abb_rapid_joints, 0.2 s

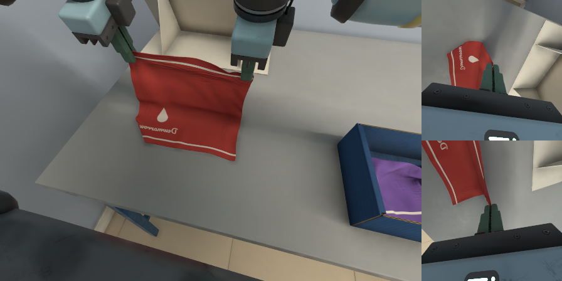R joints 143 9 -87 89 -88 93 -10, 537 26 148, 26 0 -96, 96 1 26, 2. L joints 140 53 -83 110 91 -96 -32, 536 258 149, 26 0 -97, 97 1 26, 2. Torso joints 254. Base. Head 14 55. Camera 229 18 363, 56 14 -82, 24 -97 0
T_ROB_R: MoveAbsJ [143.5,8.5,-87.4,88.5,-88.0,92.7,-10.2], vmax, fine, tool0;
T_ROB_R: g_MoveTo 1.9;
T_ROB_L: MoveAbsJ [140.0,52.9,-82.7,110.2,91.4,-96.1,-32.1], vmax, fine, tool0;
T_ROB_L: g_MoveTo 1.9;
Set_torso [254.3];
Set_base [0.0,0.0,0.0];
Set_head [14.1,55.1];

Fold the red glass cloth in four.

T_ROB_R: MoveAbsJ [144.5,7.9,-86.4,86.3,-86.3,94.4,-11.6], vmax, fine, tool0;
T_ROB_R: g_MoveTo 0.0;
T_ROB_L: MoveAbsJ [141.1,52.0,-81.8,108.2,93.3,-98.0,-32.9], vmax, fine, tool0;
T_ROB_L: g_MoveTo 0.0;
Set_base [0.0,-0.1,0.0];
